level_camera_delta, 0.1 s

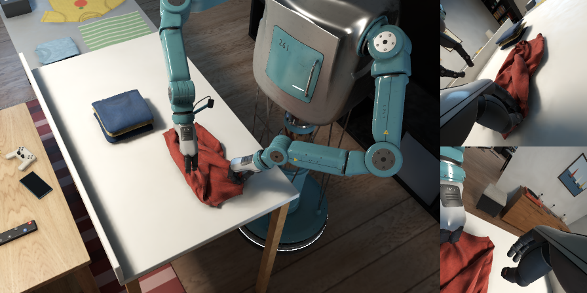R -59 1047 822, 0 100 0, 11 0 -99, 22, tips 15 29 124, 21 65 126, 4 65 126. L 98 1156 841, 0 100 1, 99 0 -16, 0, tips 17 -43 122, 22 -56 125, 5 -50 122. Base. Camera 1171, 2 76 65, 100 -3 0

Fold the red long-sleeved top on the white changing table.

R504505488500488500501t500500500i500501500m500500500 L501502500500500500500t504468482i497524488m499506496 B500500500
